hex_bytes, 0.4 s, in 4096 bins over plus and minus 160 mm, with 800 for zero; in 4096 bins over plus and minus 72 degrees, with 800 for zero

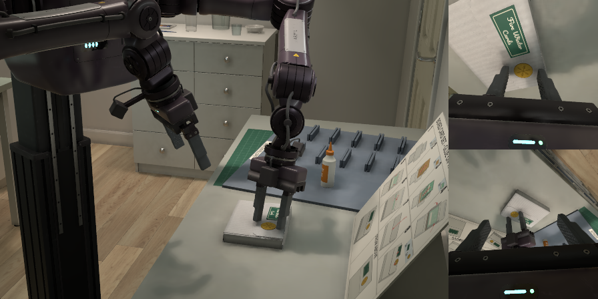R -59 398 1033, 35 92 18, -46 0 89, 110. L 102 560 1071, -14 97 -18, 80 0 -60, 46. Base. Camera 600, 1 36 93, 100 -2 0

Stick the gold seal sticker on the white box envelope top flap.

8008008008008008000007F58017BD7FE81B800A29800800800
